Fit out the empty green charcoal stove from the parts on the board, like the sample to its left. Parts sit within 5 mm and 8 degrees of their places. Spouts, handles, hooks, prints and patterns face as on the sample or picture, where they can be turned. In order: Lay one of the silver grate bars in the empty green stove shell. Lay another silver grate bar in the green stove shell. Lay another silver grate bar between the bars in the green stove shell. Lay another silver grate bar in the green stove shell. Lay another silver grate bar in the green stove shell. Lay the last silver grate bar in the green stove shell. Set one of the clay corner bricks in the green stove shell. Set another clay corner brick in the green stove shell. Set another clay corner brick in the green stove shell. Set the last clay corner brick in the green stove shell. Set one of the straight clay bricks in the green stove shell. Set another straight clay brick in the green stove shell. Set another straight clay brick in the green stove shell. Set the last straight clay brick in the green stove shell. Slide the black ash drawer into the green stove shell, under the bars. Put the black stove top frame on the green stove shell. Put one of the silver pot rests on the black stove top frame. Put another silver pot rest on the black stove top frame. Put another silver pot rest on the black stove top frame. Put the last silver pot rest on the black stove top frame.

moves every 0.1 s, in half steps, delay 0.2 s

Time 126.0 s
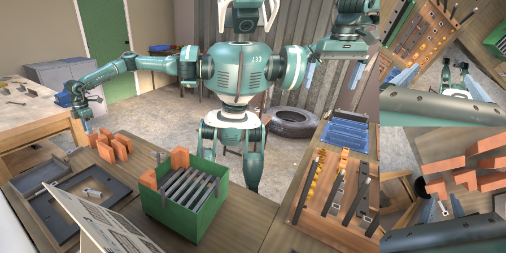C528 R374619459500600501574500432036e423548514 L598547393500600500401500515110e657495440

R500516500
R500506500
hold
hold
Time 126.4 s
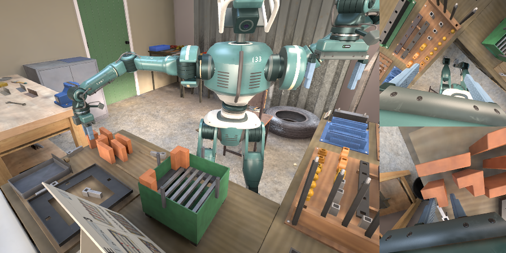C528 R374626459500600501574500432036e422548512 L598547393500600500401500515110e657495440

R502500501498502499465
hold
R500500500500500500500
hold
